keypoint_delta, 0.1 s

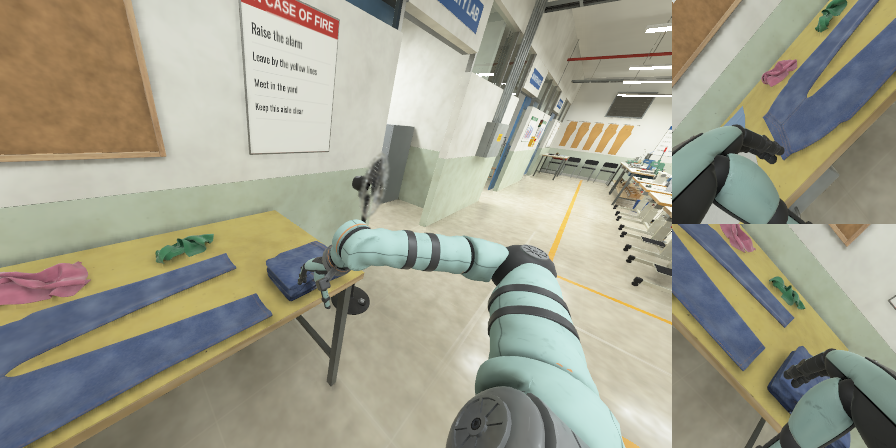R -16 383 409, 0 100 0, -68 0 73, 81, tips 13 -10 103, 18 89 104, 3 90 105. L -500 381 -40, -1 100 0, 68 0 -73, 81, tips 13 10 103, 18 -89 104, 3 -90 105. Base. Head -43 20. Camera 1385, 4 44 90, 100 -10 0

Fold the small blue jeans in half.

R501500499499499501499499501t500500500i500500500m500500500 L501500499499499501499499501 B535454501
